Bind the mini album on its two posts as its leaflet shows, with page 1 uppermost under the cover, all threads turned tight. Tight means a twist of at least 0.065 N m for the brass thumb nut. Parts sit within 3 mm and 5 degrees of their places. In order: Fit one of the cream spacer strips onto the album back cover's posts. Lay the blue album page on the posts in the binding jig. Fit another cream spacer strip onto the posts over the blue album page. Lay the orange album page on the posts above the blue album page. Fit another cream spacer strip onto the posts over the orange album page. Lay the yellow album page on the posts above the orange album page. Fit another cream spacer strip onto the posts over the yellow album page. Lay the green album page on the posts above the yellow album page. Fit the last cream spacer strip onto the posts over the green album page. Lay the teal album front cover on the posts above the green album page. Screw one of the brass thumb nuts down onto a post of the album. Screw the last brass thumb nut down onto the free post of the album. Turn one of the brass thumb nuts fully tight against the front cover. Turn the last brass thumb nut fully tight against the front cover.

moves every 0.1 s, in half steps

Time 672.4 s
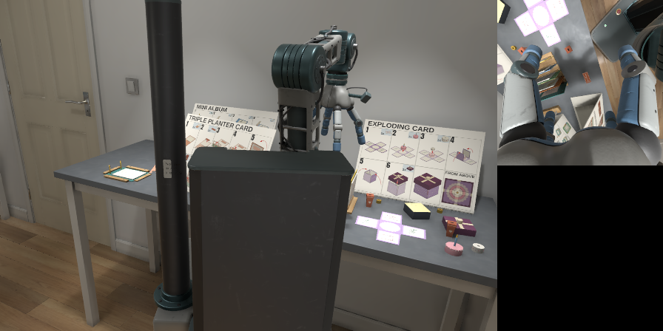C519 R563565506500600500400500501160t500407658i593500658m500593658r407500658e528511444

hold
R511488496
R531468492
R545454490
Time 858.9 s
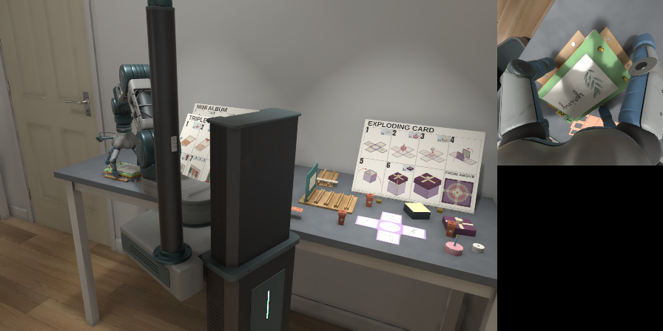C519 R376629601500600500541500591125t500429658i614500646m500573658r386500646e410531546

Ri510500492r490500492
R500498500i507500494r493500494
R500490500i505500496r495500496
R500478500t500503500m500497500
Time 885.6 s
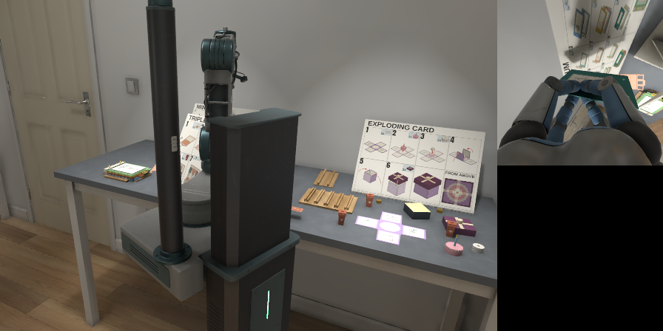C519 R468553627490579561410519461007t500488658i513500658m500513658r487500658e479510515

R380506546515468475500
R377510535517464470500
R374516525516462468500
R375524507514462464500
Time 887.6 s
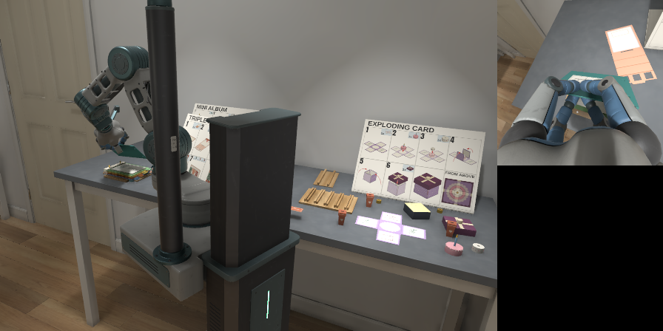C519 R367605599495567574554564445007t500488658i513500658m500513658r487500658e414516521

hold
hold
hold
hold
hold
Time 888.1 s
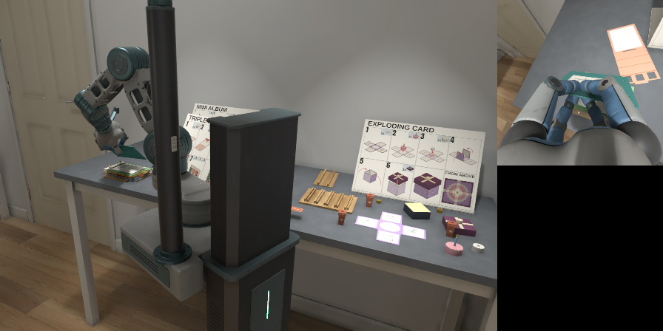C519 R367605599495567574554564445007t500488658i513500658m500513658r487500658e413517521

R501518502500504500500
R502536504499506498500
R499536503t500502499i496499498r504499498
R500524500i496499498r504499498
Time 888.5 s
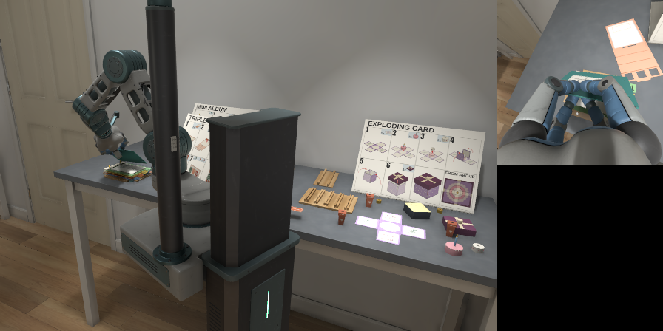C519 R367610600497568574553564444007t500487658i513500658m500513658r487500658e409519523

R500518491i496499498r504499498
R496522487i496499498r504499498
R492524484
R495522485i497499499m500497499r503499499
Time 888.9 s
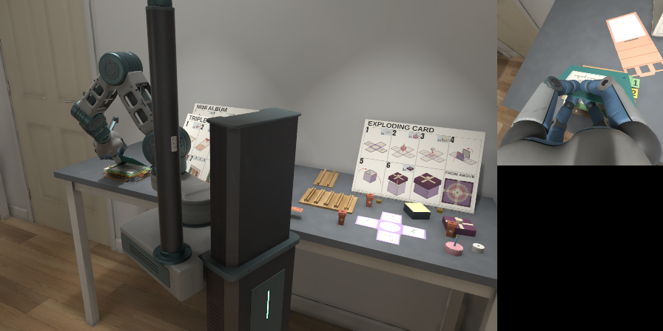C519 R366614598497567574553564444007t500487658i513500658m500513658r486500658e406521522

R497518488t500501500i499500500m500499500r501500500
R496516491t500499500i501500500m500501500r499500500
R495518494t500496500i503500500m500503500r497500500
R495518494t500499500i501500500m500499499r501500499
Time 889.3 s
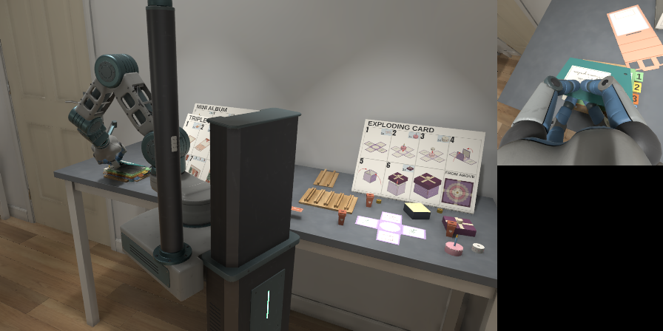C519 R365619596497567574553564444011t500486658i514500658m500516659r484500659e403523522

R496514495t500498500i502500500m500501499r499500499
R495512494t500494500i506500500m500505499r495500499
R494506492t500480499i520500499m500518498r482500498
R494498492t500494500i509500500m500507499r493500499
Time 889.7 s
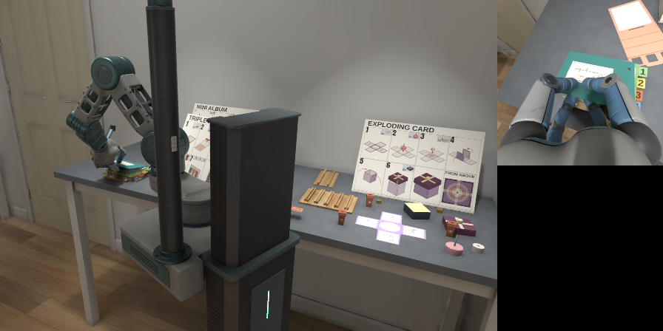C519 R364621594497567574553564444019t500481658i519500658m500520658r480500658e400524521

R495504489t500489500i513500499m500512499r487500499
R493514486t500491500i510500500m500510500r490500500
R492514484m500509500r491500500
R494504483498502501500i504500500r497500500
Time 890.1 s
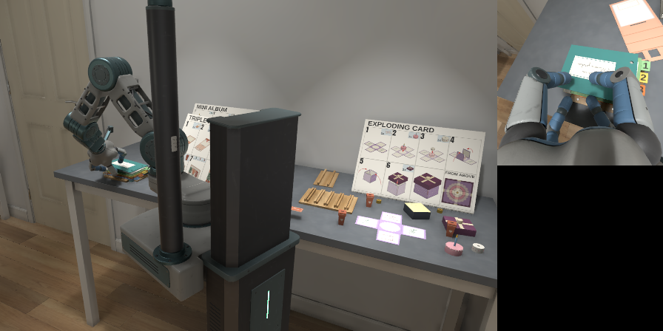C519 R363622592497567574553564444044t500466658i535500657m500529656r465500657e399525520

R498480487492508506500t500487500i512500500m500522502r488500500
R501458493483516515500t500476500i523500500m500531500r477500500
R506454504468526522500t500475500i525500500m500527500r474500500
R510464517459534526500m500516500
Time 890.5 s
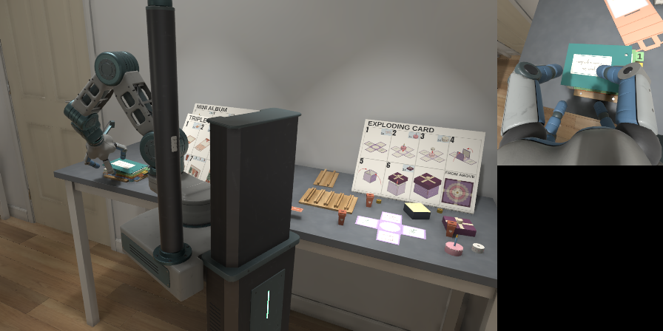C519 R363616589498576565540560431097t500442658i555500658m500559657r445500658e406520520

R515474526455540526500m500506500
R516482528456544523500
R515488531457546521500i502500500
R514494533455546517500
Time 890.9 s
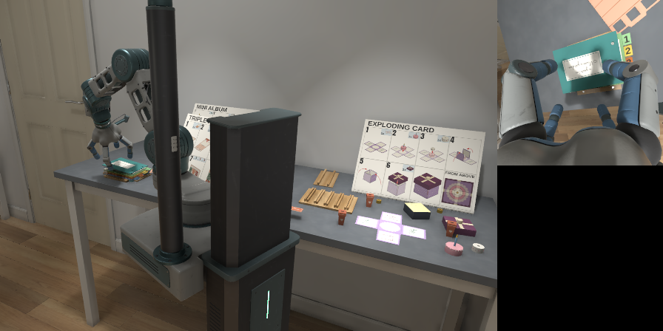C519 R366613594499592539504539408110t500436658i564500658m500565658r436500657e414519529

R516496534456548515500
R517498536458548509500
R518500538461546506500
R518504538466540503500
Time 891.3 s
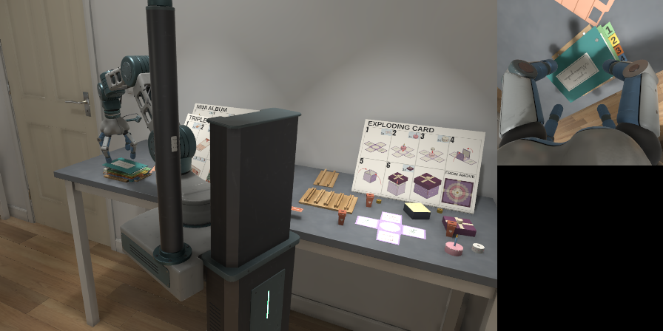C519 R369612600500600510470509405110t500436658i564500658m500565658r436500657e415525543

R512504525479524501500
hold
R500500500498502501500
hold
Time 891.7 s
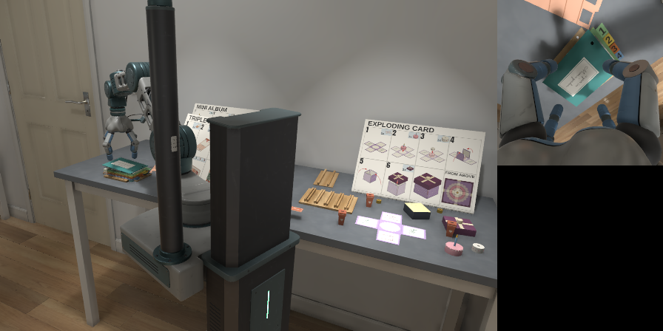C519 R370613603500600500459500409110t500436658i564500658m500565658r436500657e415529549

hold
Rt500498500i504500500m500501500r496500500
R499500498t500491502i514500500m500508502r486500500
Rt500483502i538500494m500519502r461500494
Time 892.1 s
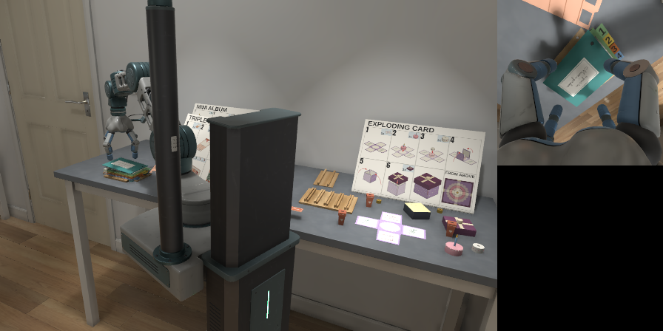C519 R371613603500600500459500409112t500434658i566500658m500565658r434500658e415529549

Rt500476500i549500485m500525500r452500486
Ri542500482m500521498r458500482
Rt500489498i526500484m500512498r474500484
hold
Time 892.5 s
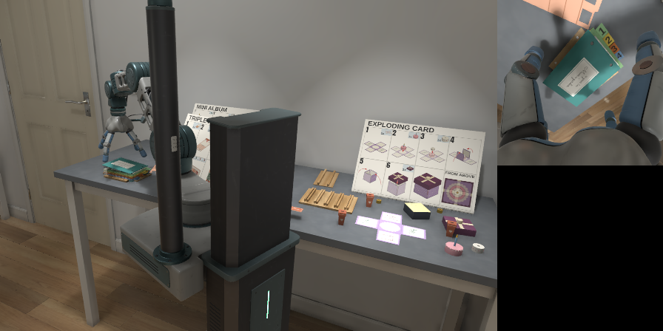C519 R371613603500600500459500409160t500408658i618500642m500592658r382500642e415529549

Ri506500496
hold
R504510500501498502500t500512500m500488500
R510528502503498507500
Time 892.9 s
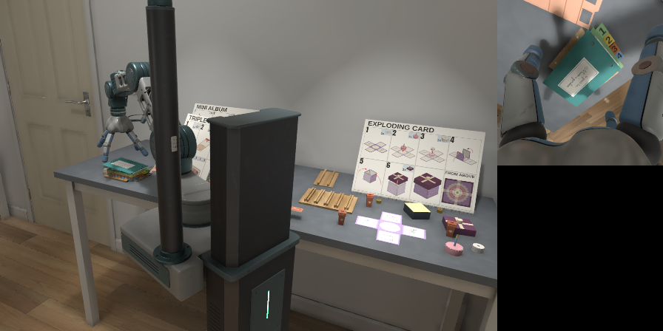C519 R371613603500600500459500409160t500407658i624500638m500593658r377500638e415529549

R512538503505498511500t500511499m500489499
R512540501503498512500t500510499m500490499
R507536501503500510500t500501500m500499500
R504532500t500504501i498500502m500494501r501500502
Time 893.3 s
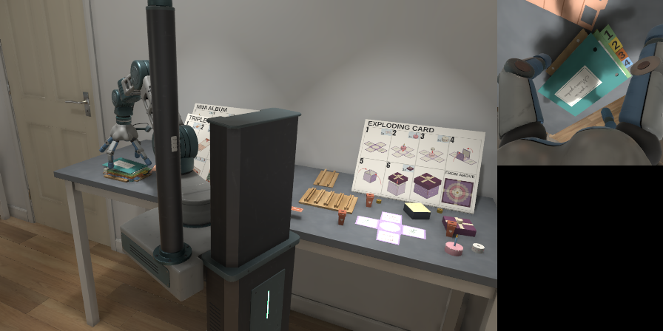C519 R373621604493600503461500408135t500424657i624500638m500578657r377500638e419528550

R502524499t500501500i499500500m500499500r499500500
R499518498t500505500i499500501m500493501r503500503
R500512500i501500499m500497500r499500499
Rt500511500m500489500r499500499
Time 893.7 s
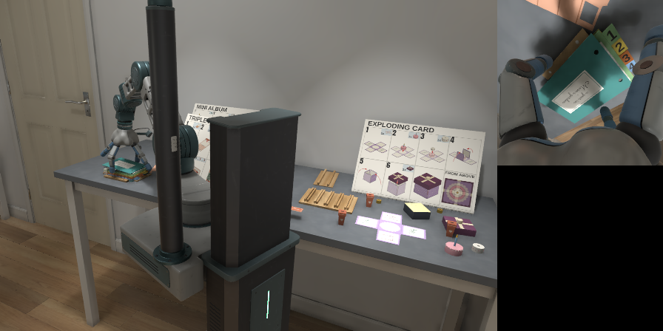C519 R373626604492600503460500408128t500427658i623500639m500574658r377500640e418529551

Rt500511500m500490499
Rt500511500m500490500
Rt500504500m500491500
Rt500504500m500500499
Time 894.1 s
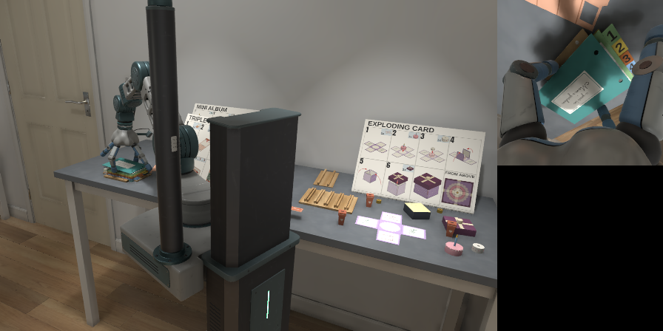C519 R373626604492600503460500408107t500438658i624500638m500564658r376500638e418529551

Rt500503500i498500501m500496500r502500502
Ri495500504r505500505
R500498500i493500506m500493500r506500505
R500496500i496500504
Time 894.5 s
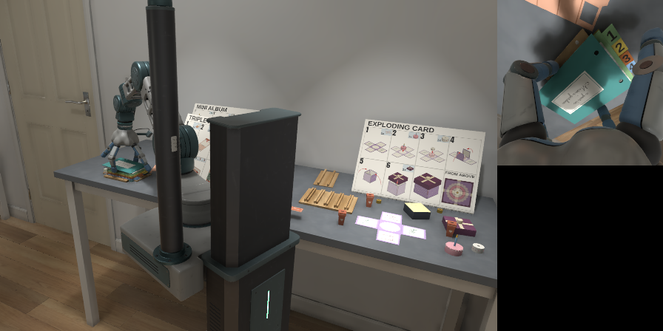C519 R373626604492600503460500408106t500439658i619500643m500564657r381500642e418529551

R500494500t500503500i495500504r503500503
R500490500i495500504m500495500r505500504
R500486500i497500502
R500480500500504500500i497500502r502500501
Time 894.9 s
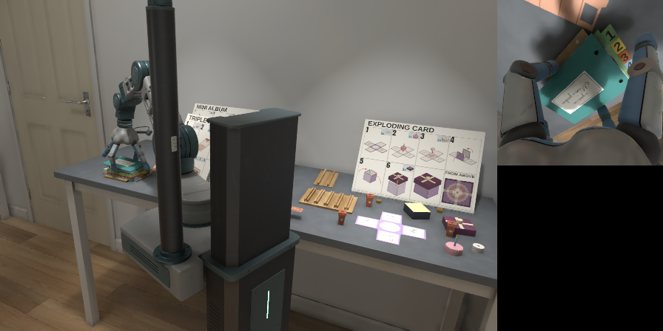C519 R373624604492600503460500408106t500438658i614500646m500564657r386500646e419528550

R500480500500518500500
R502482499497536499500i498500501r501500501
R504488498494558501500r503500502
R506492499492580502500
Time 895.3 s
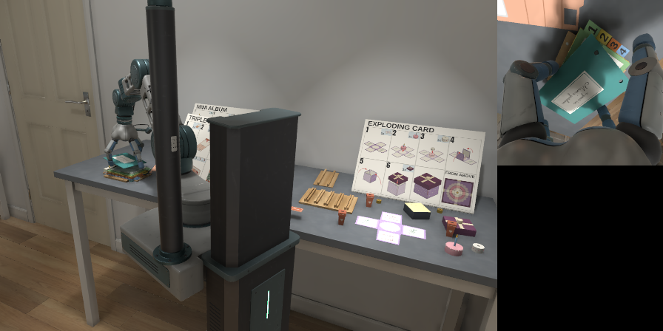C519 R373620603492600503438498421106t500438658i612500648m500564657r386500647e419527549

R508494498491598500500r501500500
R507496497491606500500r501500500
R505498497493610499500
R508500498493610499500
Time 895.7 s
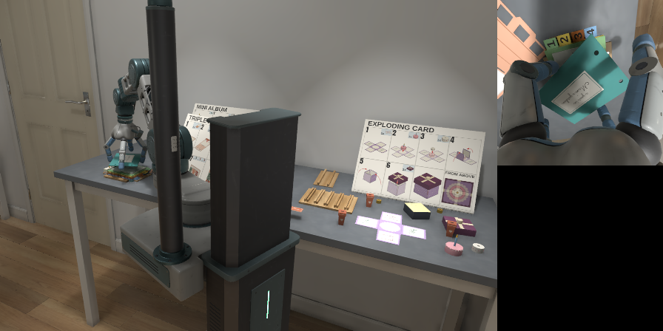C519 R375619603495600502400495496106t500438658i612500648m500564657r389500648e417526547

R508500498493610499500
R508500498493610499500
R508500498495610498500
R507500497495610498500
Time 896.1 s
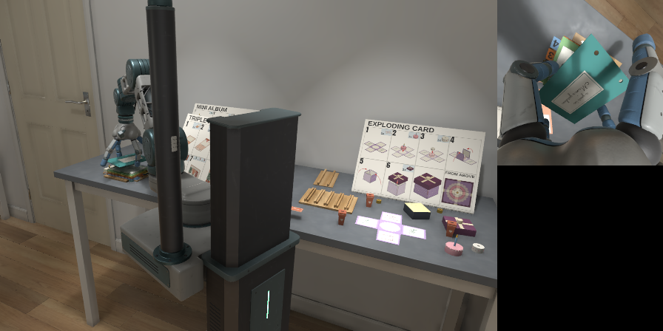C519 R377620603497600501422497562106t500438658i612500648m500564657r389500648e415527546

R505500497496610500500
R508504498497612499500
R508506498496612497500
R508508498496610497500
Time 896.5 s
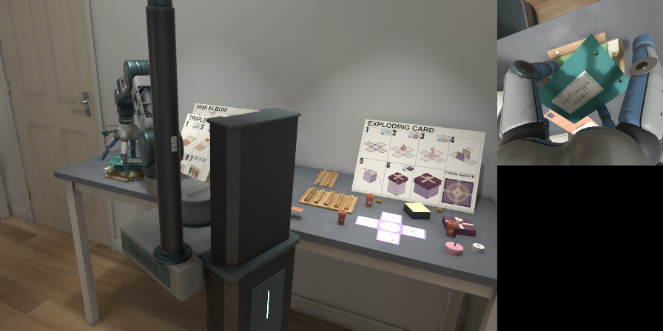C519 R378620602499600500503500600106t500438658i612500648m500564657r389500648e414527545

R506506499499590498500
R504504500499558498500
R502502499500528500500
R502500499500510500500
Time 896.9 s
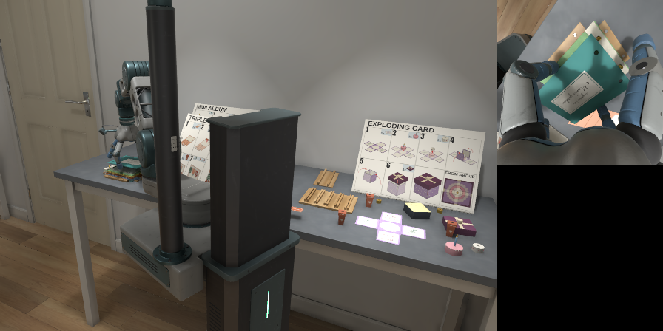C519 R379622602500600500540500592106t500438658i612500648m500564657r389500648e413528544

hold
hold
R498500501500500500500
hold
